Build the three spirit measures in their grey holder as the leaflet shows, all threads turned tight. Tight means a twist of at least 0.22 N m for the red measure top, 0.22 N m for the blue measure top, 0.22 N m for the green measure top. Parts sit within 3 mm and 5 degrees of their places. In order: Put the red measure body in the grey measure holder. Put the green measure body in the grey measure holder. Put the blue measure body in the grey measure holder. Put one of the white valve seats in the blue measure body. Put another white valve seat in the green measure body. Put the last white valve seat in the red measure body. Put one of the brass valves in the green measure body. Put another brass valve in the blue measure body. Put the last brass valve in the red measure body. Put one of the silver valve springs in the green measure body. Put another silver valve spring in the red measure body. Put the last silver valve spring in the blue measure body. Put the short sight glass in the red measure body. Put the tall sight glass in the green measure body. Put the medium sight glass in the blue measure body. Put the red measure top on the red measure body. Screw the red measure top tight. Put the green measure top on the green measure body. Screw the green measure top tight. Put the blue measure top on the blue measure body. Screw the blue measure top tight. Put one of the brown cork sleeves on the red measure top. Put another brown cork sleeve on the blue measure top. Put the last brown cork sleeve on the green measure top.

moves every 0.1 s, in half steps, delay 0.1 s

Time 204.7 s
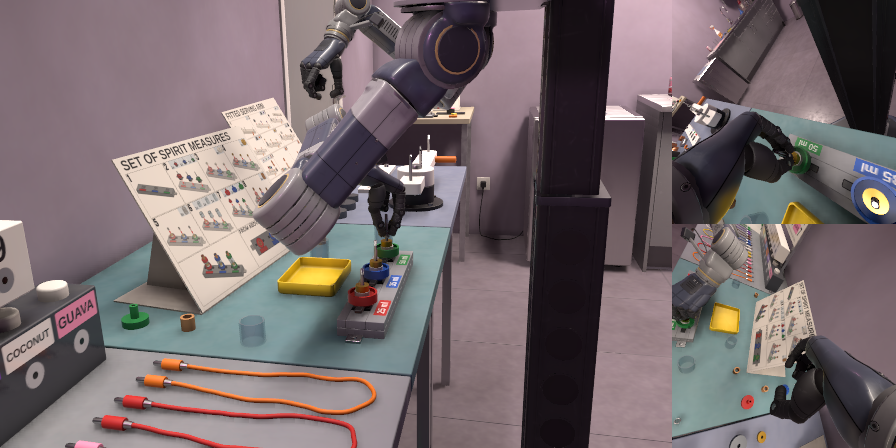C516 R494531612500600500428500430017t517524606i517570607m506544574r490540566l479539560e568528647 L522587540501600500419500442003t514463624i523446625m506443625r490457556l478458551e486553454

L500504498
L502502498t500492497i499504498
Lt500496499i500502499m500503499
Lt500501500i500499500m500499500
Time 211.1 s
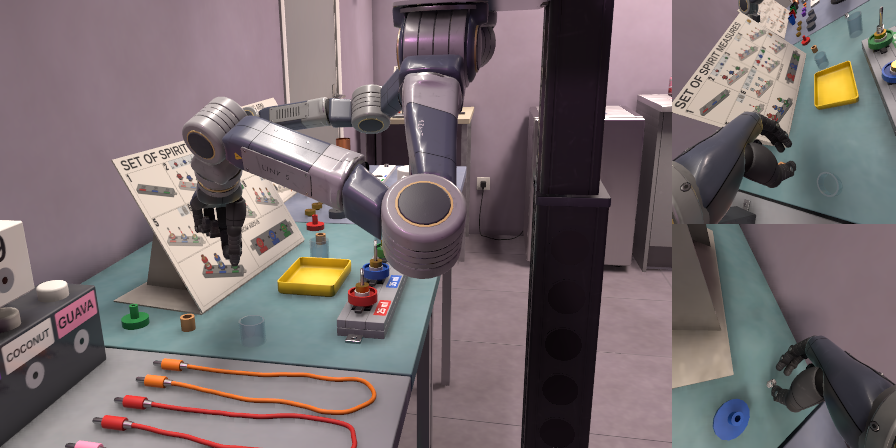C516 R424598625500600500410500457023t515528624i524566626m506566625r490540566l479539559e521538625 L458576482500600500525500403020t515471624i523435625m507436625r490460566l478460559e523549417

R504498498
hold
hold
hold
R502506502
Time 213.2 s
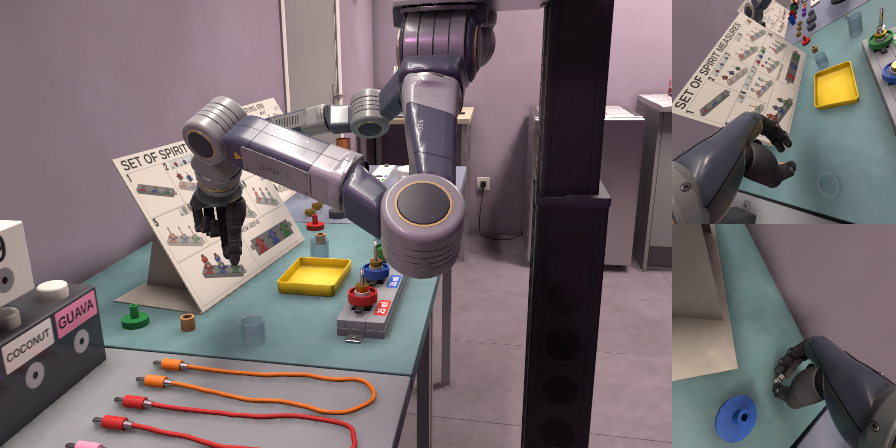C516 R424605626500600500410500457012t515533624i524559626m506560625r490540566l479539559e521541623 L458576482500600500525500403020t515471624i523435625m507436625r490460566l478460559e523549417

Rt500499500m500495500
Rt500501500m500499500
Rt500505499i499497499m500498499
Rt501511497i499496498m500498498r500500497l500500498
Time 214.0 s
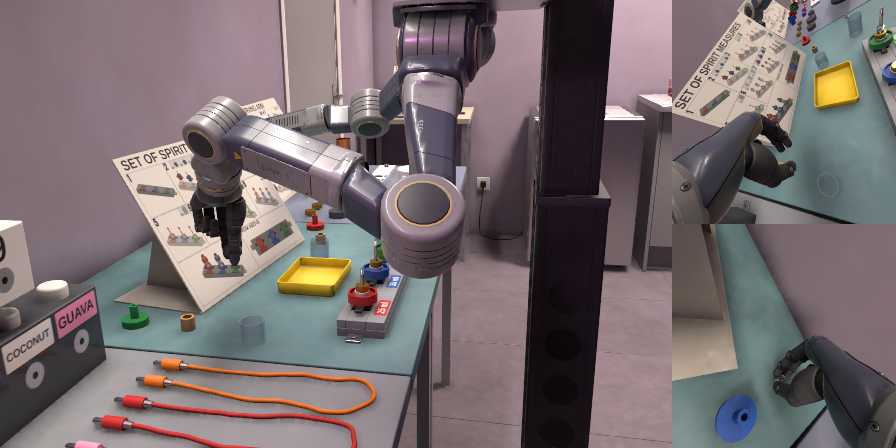C516 R424605626500600500410500457004t515536624i524554626m506557625r490540563l479539557e521541623 L458576482500600500525500403020t515471624i523435625m507436625r490460566l478460559e523549417

R502482500l500500498
R502474500i498495499r500500497l500500498
R502472500
R502474500
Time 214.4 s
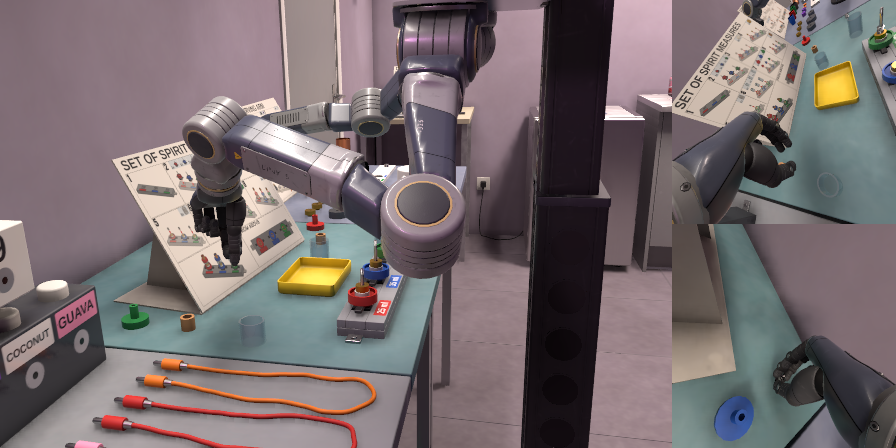C516 R424601626500600500410500457003t515537624i524553626m506556625r490540559l479540554e522540625 L458576482500600500525500403020t515471624i523435625m507436625r490460566l478460559e523549417

R504480500r500501498l500501498
R504490500
hold
Rr500501499l500501499
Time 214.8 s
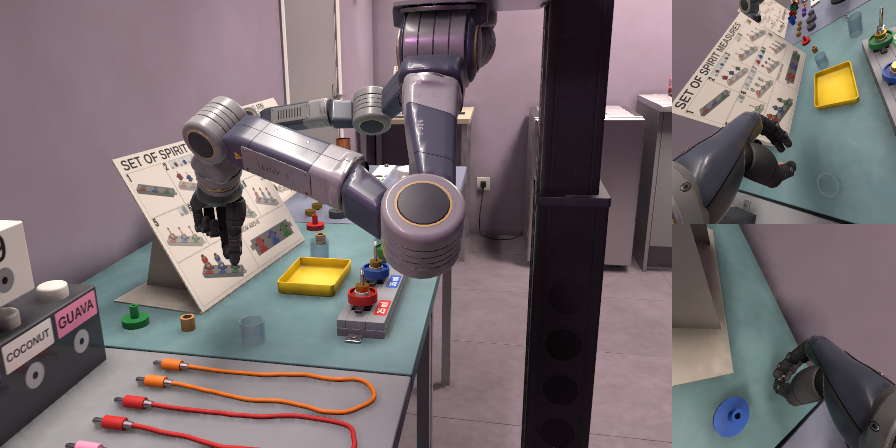C516 R424598626500600500410500457003t515537624i524553626m506556625r490541557l478541552e522539625 L458576482500600500525500403020t515471624i523435625m507436625r490460566l478460559e523549417

hold
R508490500500498500500e502492508
R518476499500494500500r499501499
R536466502500492500500
R558464501500490500500
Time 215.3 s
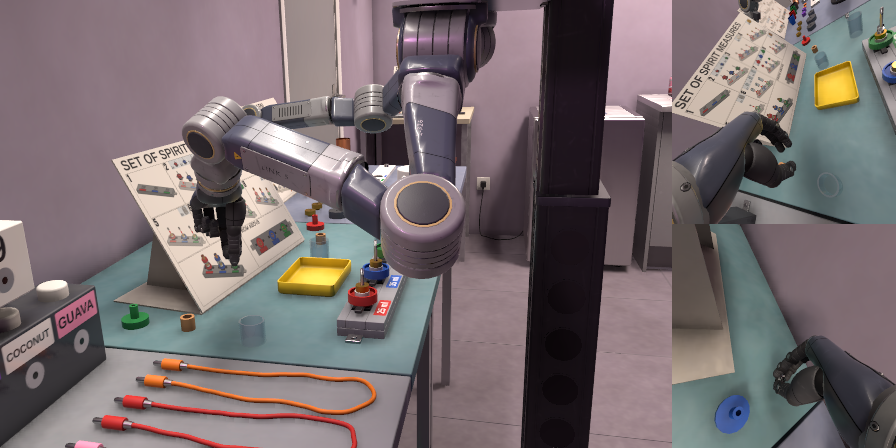C516 R426594626500600500411500455003t515537624i524553626m506556625r490542556l478542551e526539629 L458576482500600500525500403020t515471624i523435625m507436625r490460566l478460559e523549417

R576466500500488500500
R588466498500486498500e572514530
R596466491500486498500e575514526
R595466485500486498500e577516518
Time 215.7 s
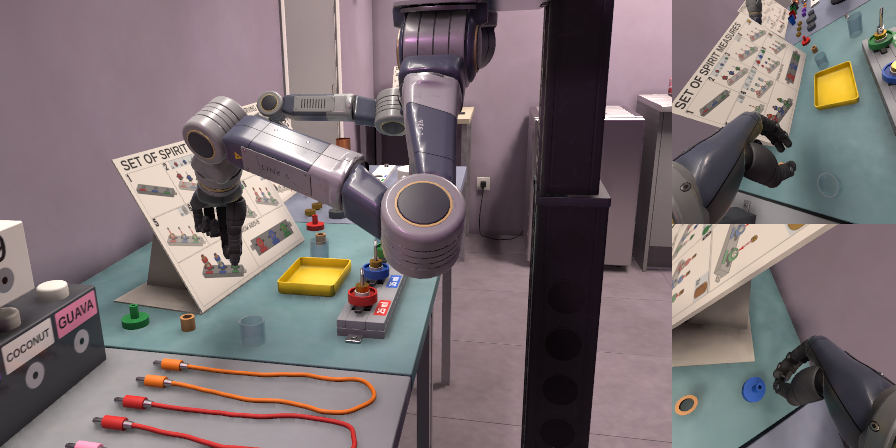C516 R441588626499600501415500448002t516537624i524552626m506556626r490542556l478542551e538542634 L458576482500600500525500403020t515471624i523435625m507436625r490460566l478460559e523549417

R593468475498486498500t499510497r500501500e571516508
R590466465498486498500e566514505
R584464454500488498500
R573464440500490498500
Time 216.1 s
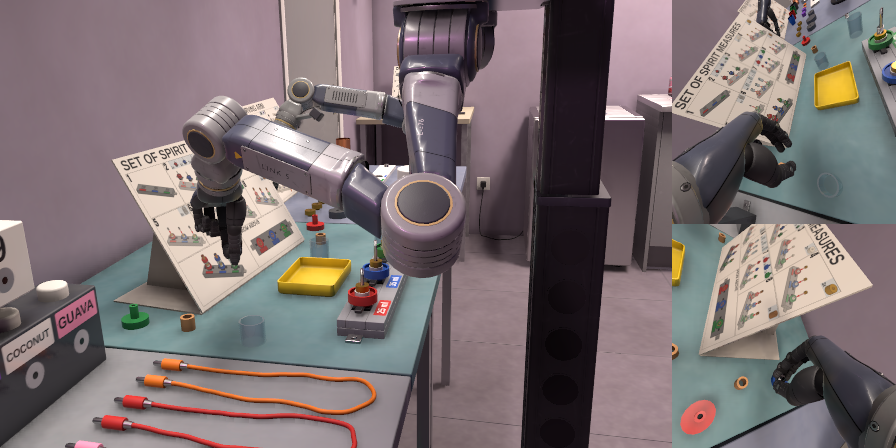C516 R463579620499600501421500438002t516537624i523552626m505557626r490543556l478542551e559547637 L458576482500600500525500403020t515471624i523435625m507436625r490460566l478460559e523549417

R562464429498490498500
R550466419498490498500
R540468412498492498500e504502498
R531472408500494500500e494498500
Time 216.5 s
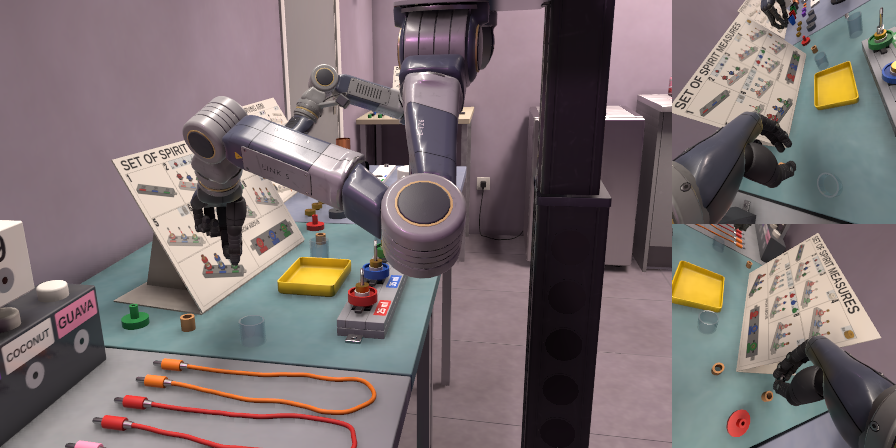C516 R476572603499600501426500433002t516537624i523552626m505557626r490543556l478542551e564549635 L458576482500600500525500403020t515471624i523435625m507436625r490460566l478460559e523549417

R527478404500496500500e482502497
R521484401498496498500
R517490401
R515498401500498500500
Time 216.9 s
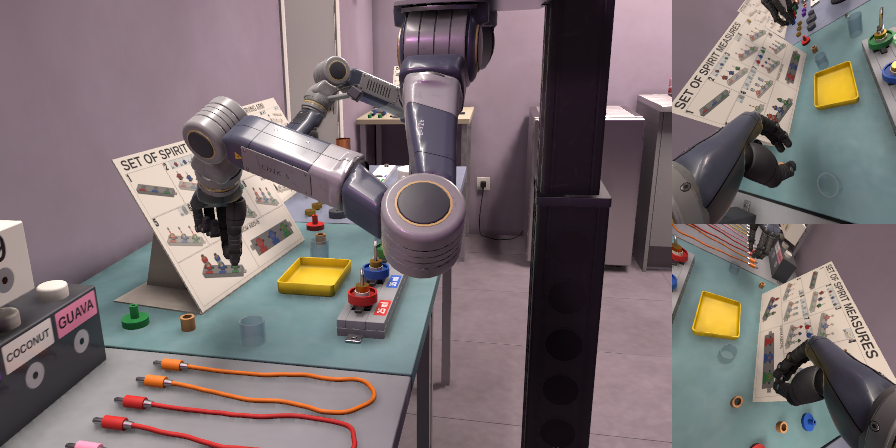C516 R481567582500600500428500431002t516537624i523552626m505557626r490543556l478542551e558550634 L458576482500600500525500403020t515471624i523435625m507436625r490460566l478460559e523549417

R515504401
R517510401498498500500e451510480
R519514401
R519516403
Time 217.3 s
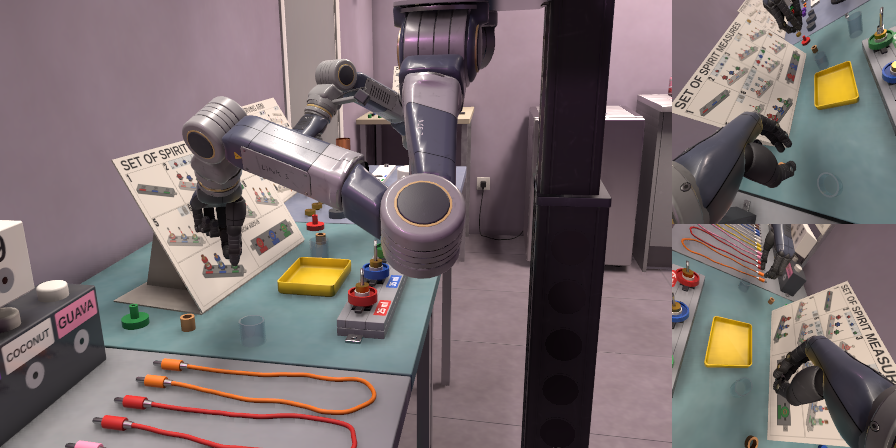C516 R484569560500600500429500430002t516537624i523552626m505557626r490543556l478542551e547553629 L458576482500600500525500403020t515471624i523435625m507436625r490460566l478460559e523549417

R523514403t498510496i499496498
R525514405
R529512404
R531510404
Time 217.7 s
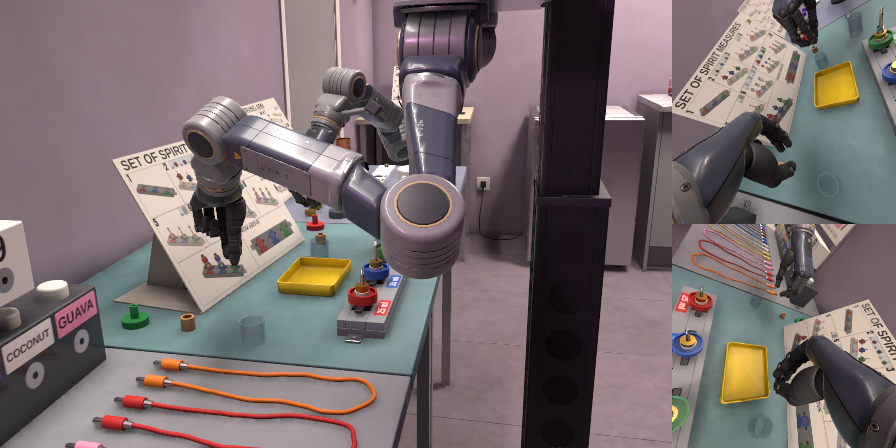C516 R488572540501600500429500430003t515536624i524552625m506557626r490543556l478542551e537555622 L458576482500600500525500403020t515471624i523435625m507436625r490460566l478460559e523549417

R533508406t499507498i500499499m500494497
R533504406e441500433
R535504406
R537502408500498502500i499498499
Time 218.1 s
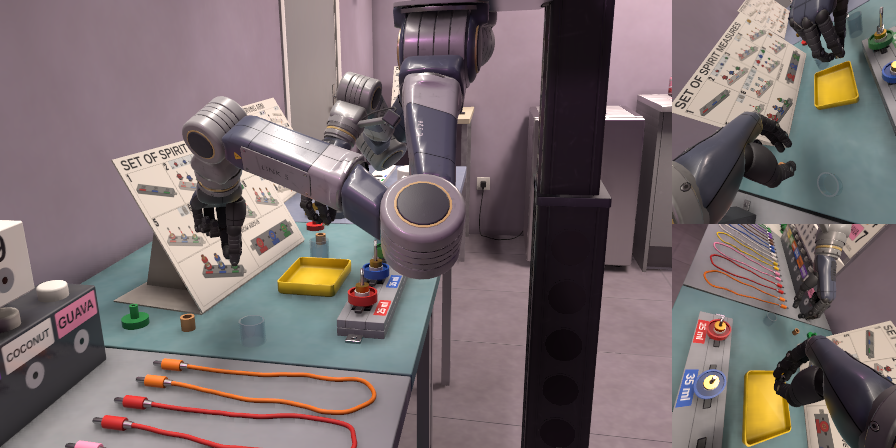C516 R495574519501600500429501430003t514536624i524552625m506557626r490543556l478542551e524557607 L458576482500600500525500403020t515471624i523435625m507436625r490460566l478460559e523549417

R539504408
R537504410498498500500
R536506418e472488423
R532506430t500510497i499497500m500493497
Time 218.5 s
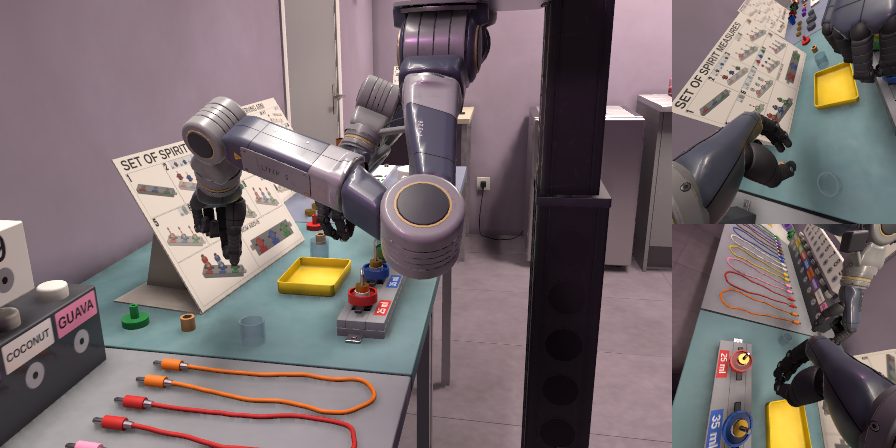C516 R502575498500600501430501429004t514536624i524553625m506556625r490543556l478542551e514556588 L458576482500600500525500403020t515471624i523435625m507436625r490460566l478460559e523549417

R525510447t501511497
R518514465t500510497
R511514481t500507498m500494497
R506512494
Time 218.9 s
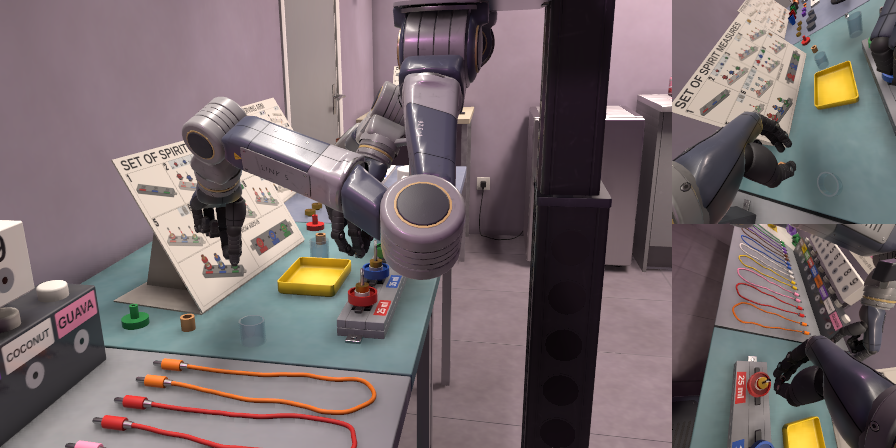C516 R508578485500600500430500429003t515536624i524553626m506557626r490543556l478542551e512555576 L458576482500600500525500403020t515471624i523435625m507436625r490460566l478460559e523549417

R504510500
R502506502
R502502502
hold
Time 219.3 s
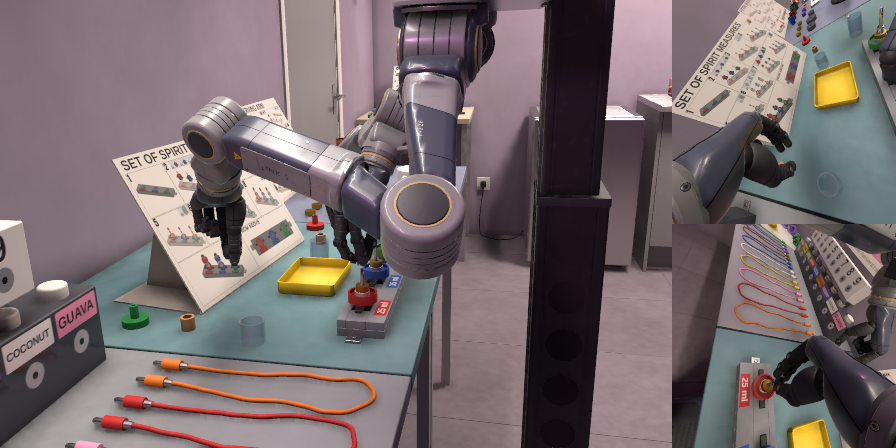C516 R508580484500600500430500429004t515536624i523553626m506556625r490543556l478542551e512556576 L458576482500600500525500403020t515471624i523435625m507436625r490460566l478460559e523549417

hold
R502500502
hold
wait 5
R502498504
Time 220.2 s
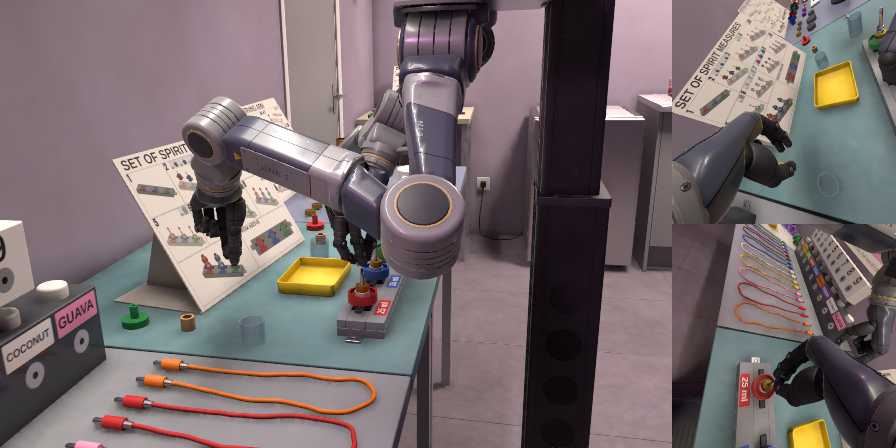C516 R508580484500600500430500429004t515536624i523553626m506556625r490543556l478542551e512556576 L458576482500600500525500403020t515471624i523435625m507436625r490460566l478460559e523549417

hold
hold
hold
R504502502
R504504502
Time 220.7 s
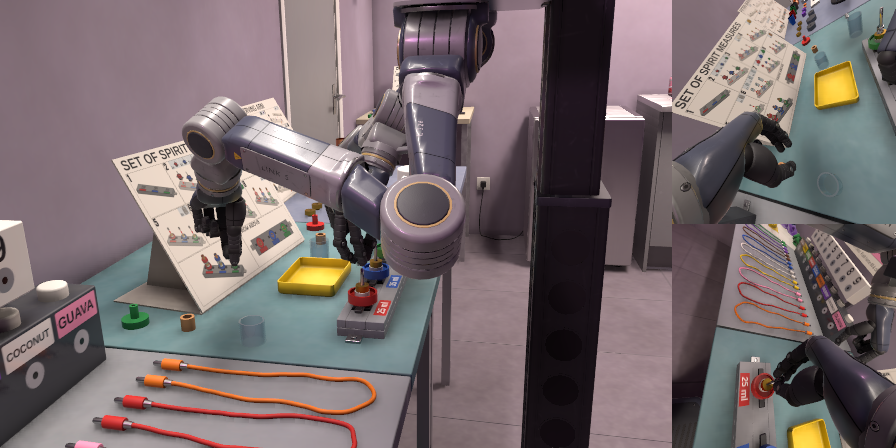C516 R508580485500600500430500429004t515536624i523553626m506556625r490543556l478542551e513556577 L458576482500600500525500403020t515471624i523435625m507436625r490460566l478460559e523549417

R504504502
R502504502
R502504502
R502504502
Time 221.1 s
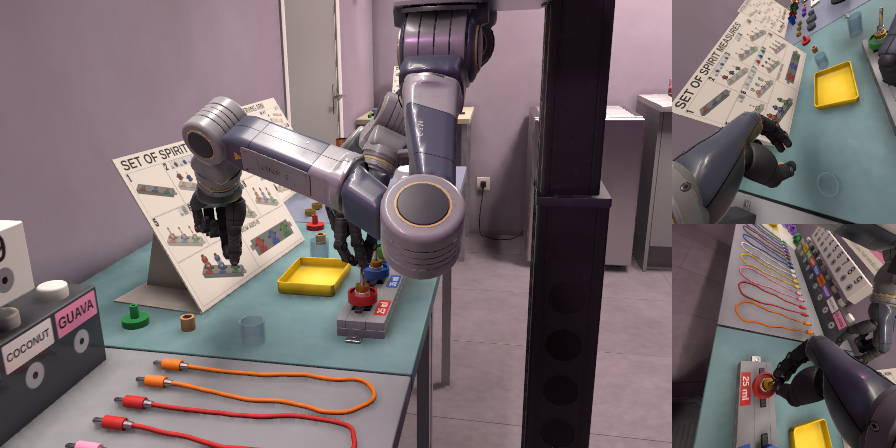C516 R508581485500600500430500429004t515536624i523553626m506556625r490543556l478542551e513557577 L458576482500600500525500403020t515471624i523435625m507436625r490460566l478460559e523549417

R504504502
R504504502
R502506502
R502508502
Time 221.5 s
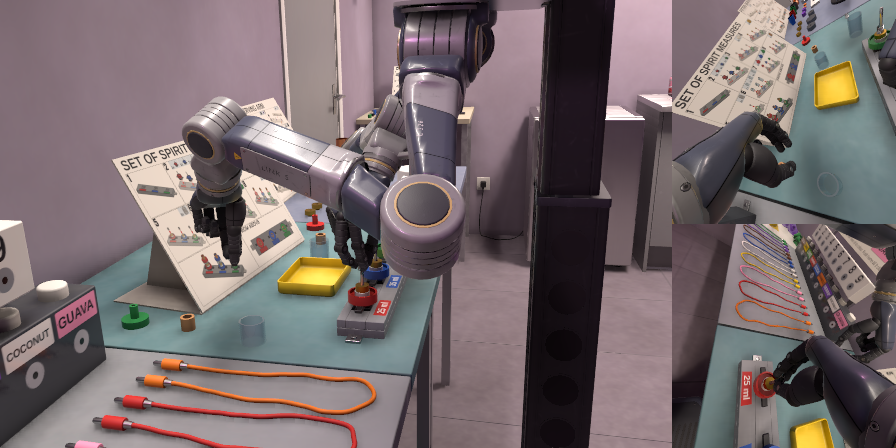C516 R508583485500600500430500429004t515536624i523553626m506556625r490543556l478542551e514557578 L458576482500600500525500403020t515471624i523435625m507436625r490460566l478460559e523549417

R502510502
R502510502
R502510502
R504512502t500509497
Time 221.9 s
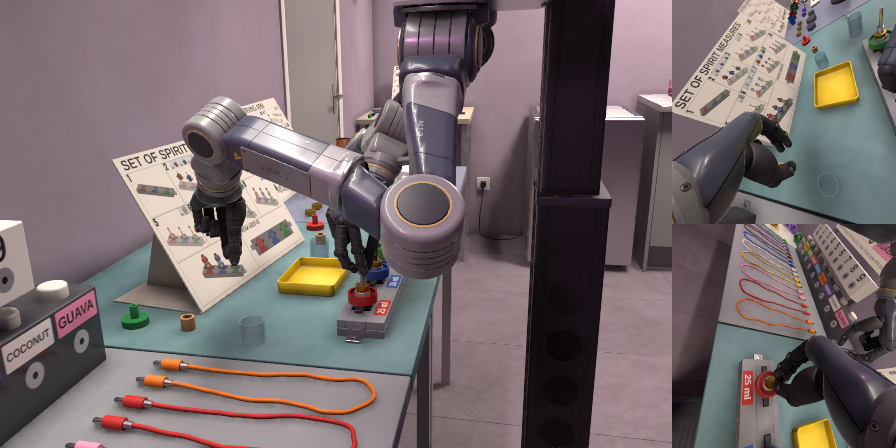C516 R508585485500600500430500429004t515535624i523553626m506556625r490543556l478542551e514558578 L458576482500600500525500403020t515471624i523435625m507436625r490460566l478460559e523549417

R502512500
R502510500
R502510502
R502508502
